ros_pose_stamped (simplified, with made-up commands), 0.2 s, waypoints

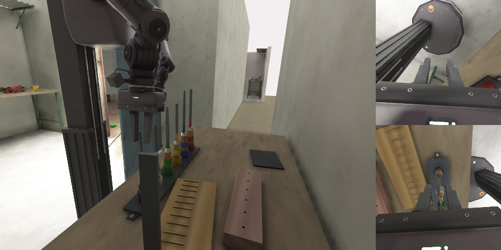R 243 -327 207, -3 -10 -99, -96 29 0, 26. L 143 218 156, -19 -23 -96, 97 10 -21, 30. Base. Camera 389 -784 379, -5 96 -28, 100 5 2
right_pose: {position: {x: 0.2426, y: -0.3274, z: 0.2068}, orientation: {x: 0.596, y: -0.801, z: 0.030, w: 0.043}}
right_gripper: {position: 0.0262}
left_pose: {position: {x: 0.1434, y: 0.2182, z: 0.1562}, orientation: {x: 0.653, y: 0.742, z: -0.150, w: 0.007}}
left_gripper: {position: 0.0297}
base: {forward: 0.0000, left: 0.0000, turn_left: 0.000}

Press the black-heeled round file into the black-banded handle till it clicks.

right_pose: {position: {x: 0.2437, y: -0.3275, z: 0.2303}, orientation: {x: 0.595, y: -0.802, z: 0.031, w: 0.043}}
left_pose: {position: {x: 0.1434, y: 0.2181, z: 0.1562}, orientation: {x: 0.653, y: 0.742, z: -0.150, w: 0.007}}
base: {forward: 0.0000, left: 0.0002, turn_left: 0.000}
